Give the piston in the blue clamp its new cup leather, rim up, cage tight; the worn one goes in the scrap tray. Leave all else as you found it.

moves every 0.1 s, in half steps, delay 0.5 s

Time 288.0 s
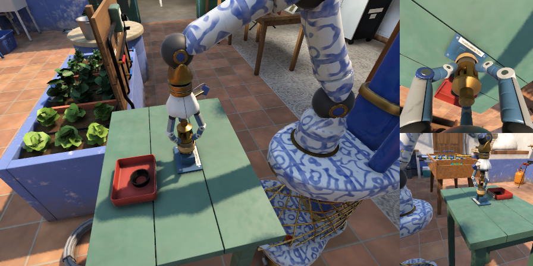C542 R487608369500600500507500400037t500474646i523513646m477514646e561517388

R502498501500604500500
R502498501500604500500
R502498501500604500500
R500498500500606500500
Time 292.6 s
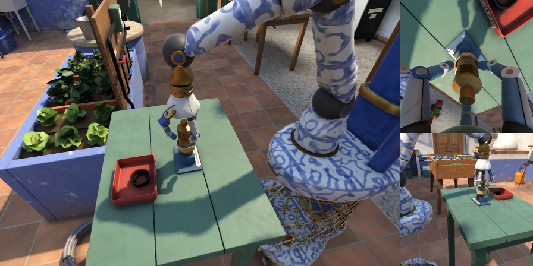C542 R487608369500600500429500570053t500465647i530517646m470517647e563517377

R500500500500384500500
R500500500500384500500
R500500500500384500500
R500500500499382502500
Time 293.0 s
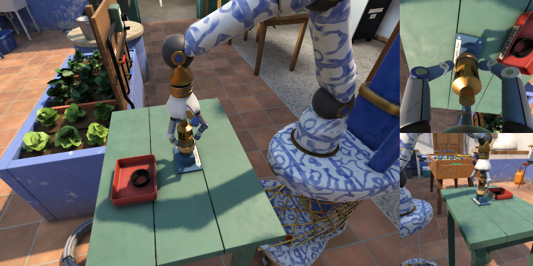C542 R487608369500600500400500501053t500465647i530517646m470517647e562517379

R500500500499382502500
R500498500502384501500
R500500500502384501500
R500500500500384500500
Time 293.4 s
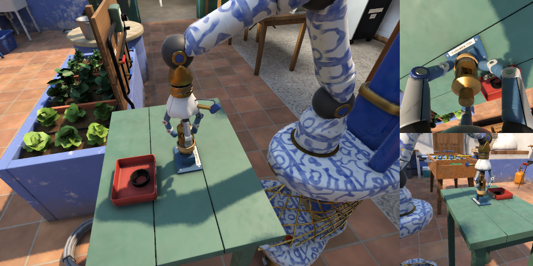C542 R487608369500600500443500417053t500465647i530517646m470517647e561517383

R500500500500382500500
R500498500499384502500
R502500501499388502500
R500500500502402501500
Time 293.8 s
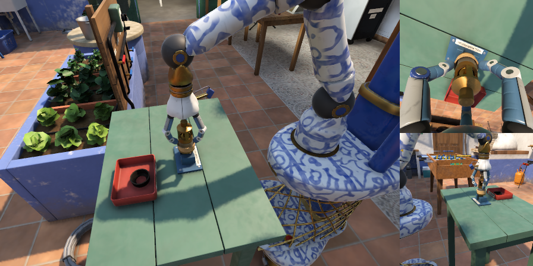C542 R487608369500600500527500404053t500465647i530517646m470517647e561517387

R500500500502418501500
R500500500500430500500
R500500500499448502500e495506525
R500498500499474502500
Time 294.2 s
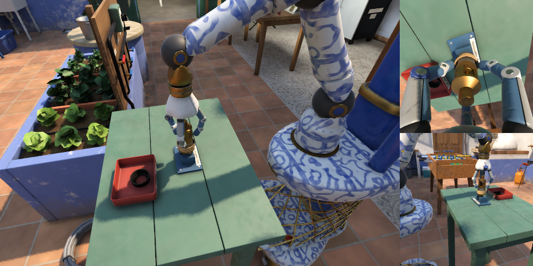C542 R487608369500600500591500459053t500465647i530517646m470517647e560518390

hold
hold
hold
Rt500506500i496497500m505497500
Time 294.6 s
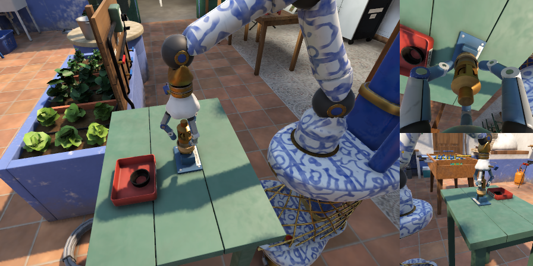C542 R487608369500600500598500518053t500465647i530517646m470517647e559518394

R500500500t500511500i491495500m510494500
Rt500512500i491494500m510494500
Rt500501500i492495500m504497500
Rt500506497i494496497m507496496
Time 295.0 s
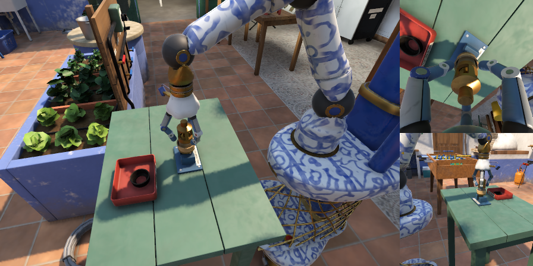C542 R487608369500600500597500524053t500465647i530517646m470517647e559518395

Rt500518492i481489490m521488489
Rt500528486i470483480m532482479
Rt500530485i468481478m534481477
R500498500500518500500
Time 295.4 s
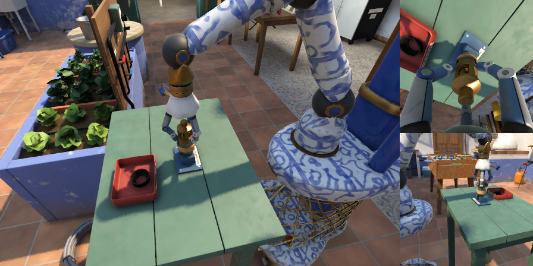C542 R487608369500600500597500524040t500472648i525514647m476514648e559518395

R500498500501548498500t500528486i469481479m533481478
R500498500500576497500i468482479
R502498501498596499500m532480478
R502498501500606500500
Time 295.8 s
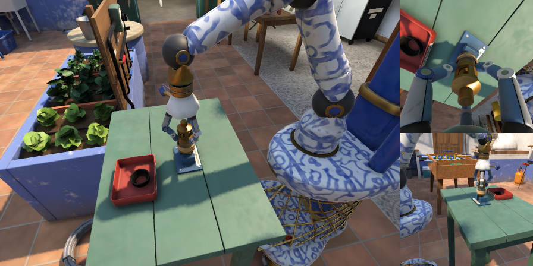C542 R487608369500600500597500524038t500473646i523514646m477513646e559519395

R502498501501610498500
R502498501500610497500
R502498501500612500500
R502498501500612500500
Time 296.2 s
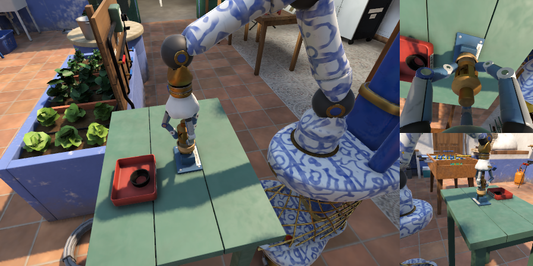C542 R487608369500600500598500482037t500473646i523513646m478514646e559518393

R502498501498610499500
R500498500498610499500
R503498500500610497500
R503498500500610497500
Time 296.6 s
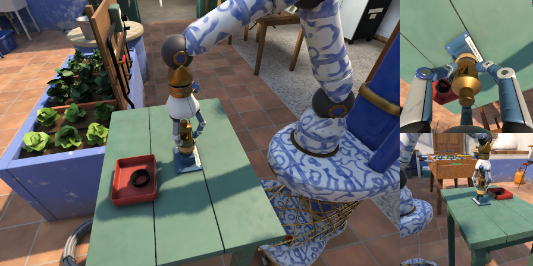C542 R487608369500600500545500411037t500474646i523513646m477514646e561517388

R503498500500610500500m532479478
R503498500500610500500
R500498500498608499500
R500498500498610499500
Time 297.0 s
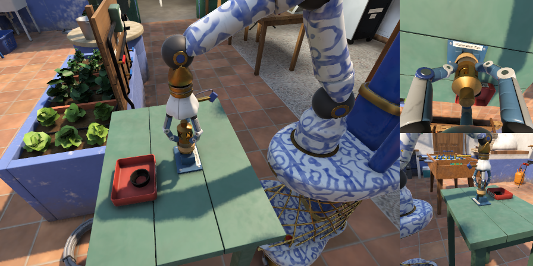C542 R487608369500600500464500407037t500474646i523513646m477514646e561517385

R501498498500610500500
R501498498500610500500
R500498500500610500500
R500498500500610500500
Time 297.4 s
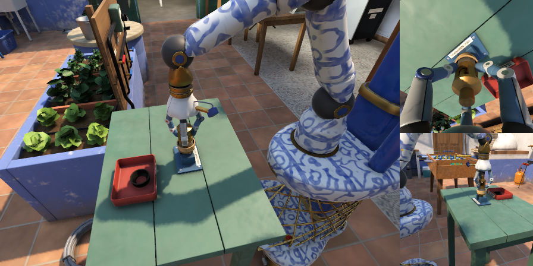C542 R487608369500600500407500463037t500474646i523513646m478514646e561517382

R502498501500610500500
R502498501500610500500
R500498500500610500500
R500498500500610500500
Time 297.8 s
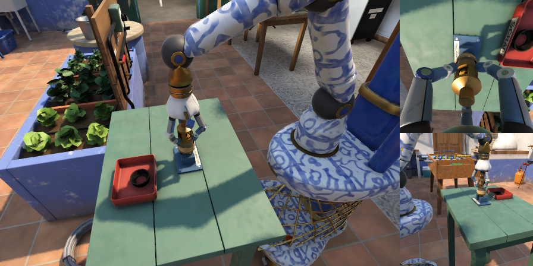C542 R487608369500600500410500544037t500474646i523513646m477514646e562517379

R500498500500610500500i467482479m531478478
R502498501500610500500
R502498501500610500500
R502498501500612500500
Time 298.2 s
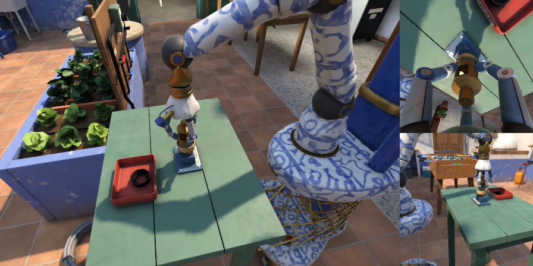C542 R487608369501600500472500596037t500474646i523513646m478514646e562517376

R502498501500610500500
R502498501501602498500
R502498501501590498500
R502498501500566500500
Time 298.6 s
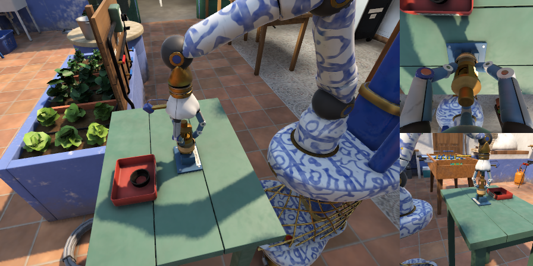C542 R487608369500600499552500586037t500473646i523513646m477513646e563518373

R502498501500542500500
R502498501501522498500e501504480
Ri466485479m529477479
hold
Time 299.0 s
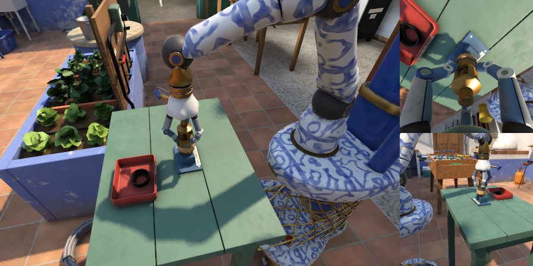C542 R487608369500600500596500527037t500473646i523513646m478513646e563518369

hold
R500496503t500515494i481492491m516487491
R500496503500502500500t500499500i500499500m501500500
Ri501500500m499500500
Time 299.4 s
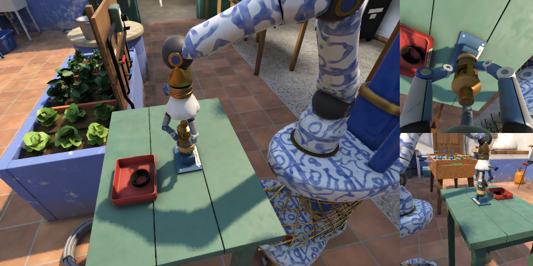C542 R487608368500600500600500507037t500473646i525511646m479514646e563519367

R500498503500498500500t500499500i501501500m499500500
R502500501500476500500t500499500i501501500m499500500
R502500501500452500500t500498500i502501500m499500500
R500500500500432500500t500495500i503503500m495502500
R500500500500420500500t500495500m494502500
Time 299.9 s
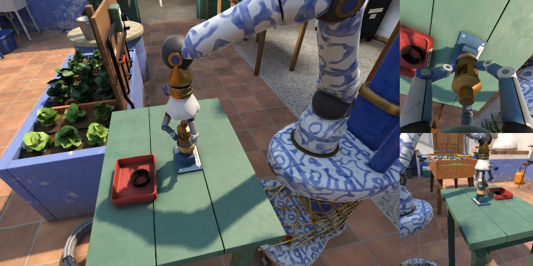C542 R487608369500600500600500507041t500471646i526512646m477516646e563519366

R500500500500416500500i502503500
R500498500500422500500t500499500i501502500m498500500
R500498500500452500500
Ri500501500
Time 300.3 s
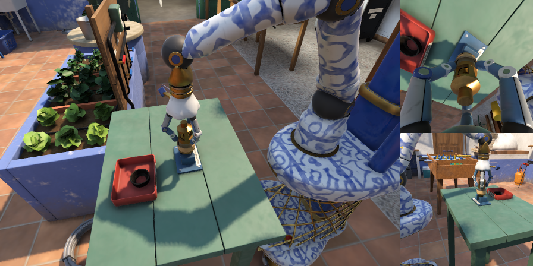C542 R487608369500600500593500538046t500468647i528513646m475516647e563518368

hold
hold
Rt500505500i496498500m505497500
Rt500511500i491495500m510494500
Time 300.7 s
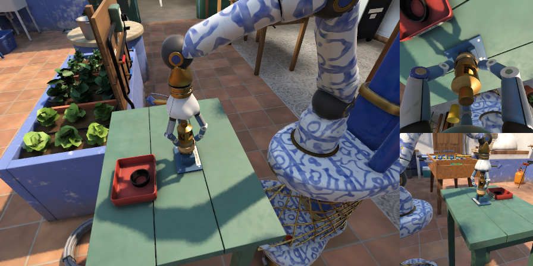C542 R487608369501600500563500578053t500465647i530516646m470518647e563518370

Rt500512500i490495500m510494500
Rt500502499i497499499m503498499
Rt500511495i485492493m514491493
Rt500522489i473484484m527484483
R500500500t500528485i467481478m532481477
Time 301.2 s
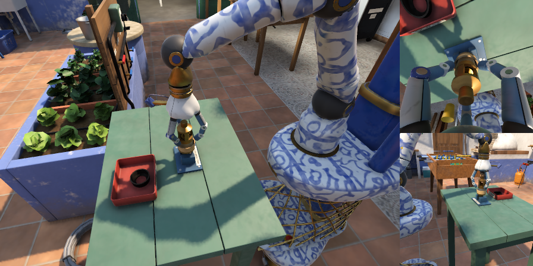C542 R487608369501600500561500579045t500470647i527515646m474515647e563518371

Rt500527486i468482479m531481478
R500498500500504500500t500526487m530481480
R500498500500514500500m530481480
R499498502499528502500
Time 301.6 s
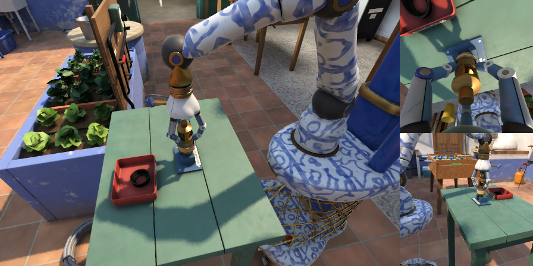C542 R487608369501600500561500579038t500472646i524513646m477513646e563518370

R499498502500544500500
R499498502500552500500
R499498502500556500500i465485479m527478480
R499498504500544500500
R500498503500524500500i462490479m524473480
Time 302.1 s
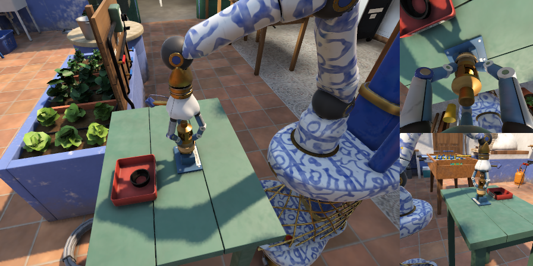C542 R487608369501600500564500577037t500473645i525513645m479514645e563518370

Ri462492480m523471480
Rm522470480
R499496502i462493480m521469480
hold
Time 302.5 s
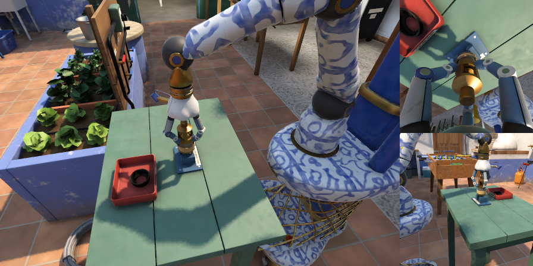C542 R487609369500600500588500547038t500473645i527508645m482519645e563518368

Ri462494480m521467480
Rt500514495i479494492m515485492
Rt500501500i500499500m501500500
R500494500t500499500i501500500m500501500
Rt500498500i501501500m499500500
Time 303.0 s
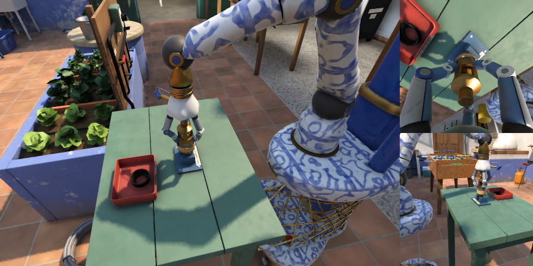C542 R487608369500600500590500543037t500473646i526508645m482519645e563518368

R500488500t500498499i501501499m499500499
R500476500t500498499i502501499m498500499
R502458501t500491500i506507500m489502500
R504440501t500486501i511511501m483503501
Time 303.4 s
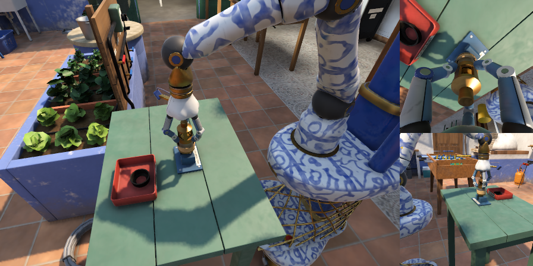C542 R487608369500600500590500543039t500472646i527508646m482520646e563518368

R517426501500498500500t500482501i514513501m480505501
R537418505500496500500t500485501i513511501m483505501
R559422509501496498500
R574434514501496498500i504504500m494502500
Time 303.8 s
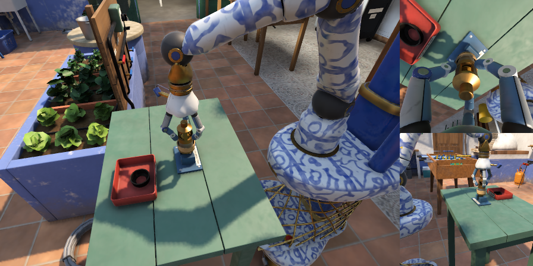C542 R487604369500600500591500542045t500469645i529510645m479521645e565517369

R580446513501494498500t500498500i502502500m497500500
R578460512
R566472510500498497500
R546484507500498497500
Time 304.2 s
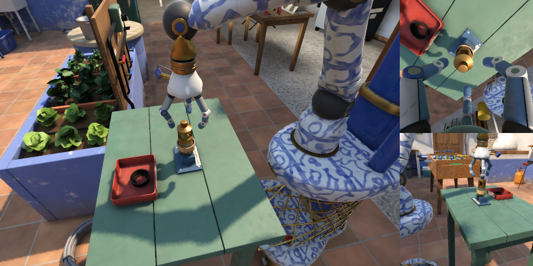C542 R491590369499600500590501543079t500452647i541522646m461525647e571514373

R526492503
R510498500
R503500500
hold
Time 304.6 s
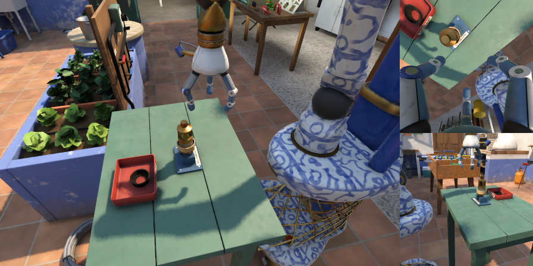C542 R509578372499600500589501546089t500447647i546526647m455526647e591508386

hold
hold
hold
hold
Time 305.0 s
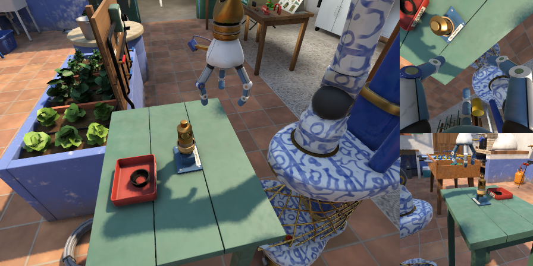C542 R514576373500600500589500546089t500447647i546526647m454526647e594508388

hold
hold
hold
hold
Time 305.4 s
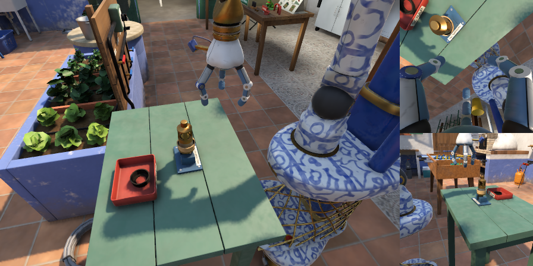C542 R514576373500600500589500546089t500447647i546526647m454526647e593508388

hold
hold
hold
hold
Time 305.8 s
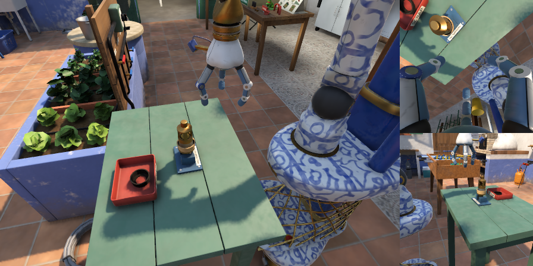C542 R514576373500600500589500546089t500447647i546526647m454526647e593508388

done
